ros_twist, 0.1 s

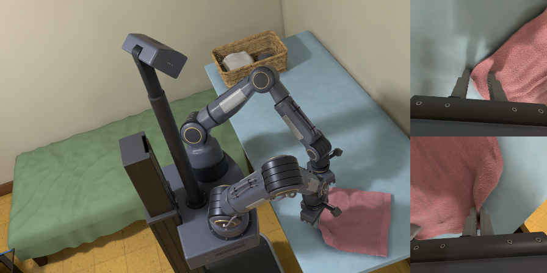R 347 -235 840, 2 2 -100, -81 -59 -3, 5. L 440 -91 815, 0 -4 -100, 19 -98 4, 32. Base. Camera 17 -1071 2201, 4 73 -68, 94 -26 -22

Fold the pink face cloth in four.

right_twist: {linear: {x: 0.000, y: 0.000, z: 0.000}, angular: {x: 0.00, y: 0.00, z: 0.00}}
right_gripper: {position: 0.005}
left_twist: {linear: {x: 0.009, y: -0.017, z: 0.000}, angular: {x: -0.04, y: -0.01, z: 0.00}}
left_gripper: {position: 0.025}
cmd_vel: {linear: {x: 0.000, y: 0.000}, angular: {z: 0.00}}
